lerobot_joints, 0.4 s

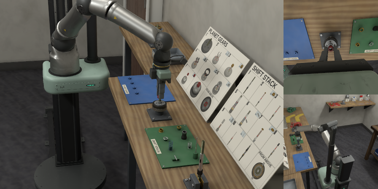R joints -16 45 33 73 -24 69 -42, 552 353 91, 0 0 -100, 100 2 0, 18. Torso joints 516. Base. Camera 2030 -78 865, -87 21 -45, 22 98 3
{"j1.pos": -15.7, "j2.pos": 44.6, "j3.pos": 32.9, "j4.pos": 72.7, "j5.pos": -24.0, "j6.pos": 69.4, "j7.pos": -41.6, "grip.pos": 17, "t1.pos": 515.9, "forward.pos": 0.0, "left.pos": 0.0, "turn_left.pos": 0.0}

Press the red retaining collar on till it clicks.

{"j1.pos": -15.7, "j2.pos": 44.9, "j3.pos": 32.8, "j4.pos": 73.1, "j5.pos": -24.1, "j6.pos": 68.8, "j7.pos": -41.5, "grip.pos": 0, "t1.pos": 515.9, "forward.pos": 0.1, "left.pos": -0.2, "turn_left.pos": 0.0}
